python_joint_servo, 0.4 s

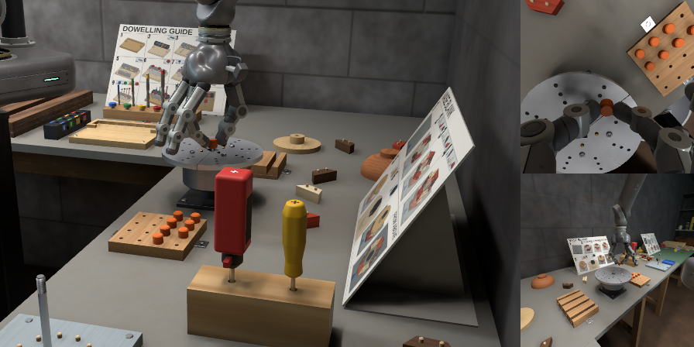R joints -63 34 -44 114 18 53 97, 495 213 165, -1 -2 -100, -35 -94 2, 13, tips 0 -20 175, 30 97 175, 0 16 178, -30 95 176. Torso joints 784. Camera 1241 -630 478, -57 76 -33, 80 61 3
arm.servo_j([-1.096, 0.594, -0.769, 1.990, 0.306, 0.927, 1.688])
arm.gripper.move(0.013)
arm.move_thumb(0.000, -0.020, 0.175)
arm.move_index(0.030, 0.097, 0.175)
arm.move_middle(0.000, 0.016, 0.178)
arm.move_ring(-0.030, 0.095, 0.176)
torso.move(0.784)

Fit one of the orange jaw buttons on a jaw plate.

arm.servo_j([-1.273, 0.627, -0.764, 1.919, 0.281, 0.991, 1.874])
arm.gripper.move(0.000)
arm.move_thumb(0.000, -0.011, 0.173)
arm.move_index(0.030, 0.094, 0.177)
arm.move_middle(0.000, 0.002, 0.173)
